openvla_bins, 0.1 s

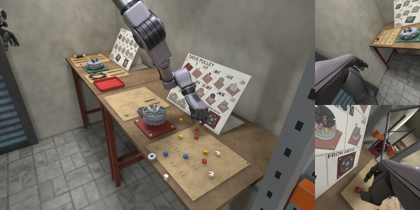R 187 81 950, -6 94 35, 69 29 -66, 13, tips 15 27 124, 22 66 125, 5 43 74, -11 40 66, -27 37 60. L -932 -373 1303, 0 87 50, 7 50 -86, 96, tips 15 12 123, 26 -105 124, 5 -106 125, -16 -106 122, -40 -102 103. Base. Camera 594, 0 -87 -50

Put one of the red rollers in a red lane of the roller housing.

129 130 129 128 129 127 35 128 128 128 128 128 128 128 128 128 128 128 128 128 128 128 128 128 128 128 128 128 255 128 128 128 128 128 128 128 128 128 128 128 128 128 128 128 128 128 128
